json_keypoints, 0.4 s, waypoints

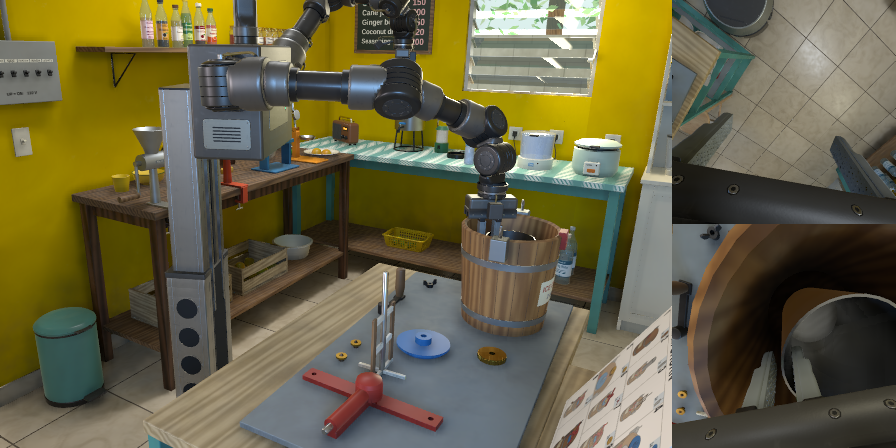R 675 -190 202, 1 0 -100, 99 15 1, 19. L 449 474 526, 0 0 -100, 0 100 0, 110. Base. Camera 466 -1469 640, -11 95 -30, 99 12 1
{"right": {"points": [674.4, -189.9, 321.7, 656.1, -192.6, 201.6, 694.2, -186.7, 201.8]}, "left": {"points": [449.0, 474.1, 646.0, 448.9, 539.0, 525.9, 449.0, 409.0, 526.0]}, "base": [0.0, 0.0, 0.000]}

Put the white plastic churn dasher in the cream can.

{"right": {"points": [671.4, -191.8, 356.9, 644.8, -195.9, 236.5, 701.8, -188.0, 237.4]}, "left": {"points": [448.8, 474.0, 646.2, 448.7, 538.9, 526.2, 448.8, 408.9, 526.2]}}
